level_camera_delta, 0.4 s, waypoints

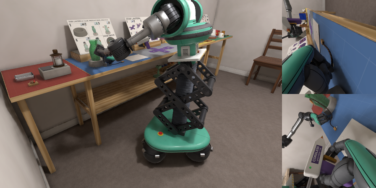R 37 262 1431, 30 4 -95, -86 45 -25, 49, tips 15 15 124, 24 79 126, 7 79 126, -10 41 62, -21 39 56. L -264 386 1231, -35 67 66, -88 -1 -47, 0, tips 21 -44 80, 17 -49 125, 6 -44 75, -10 -40 66, -23 -39 59. Base. Camera 1151, 0 49 87, 100 0 0

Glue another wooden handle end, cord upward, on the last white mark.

R499500500500500500485t501506500i500497500m500496499r500500499l500500500 L505493496499500500500t500500500i499497501m500500500r500500500l500500500 B500500500
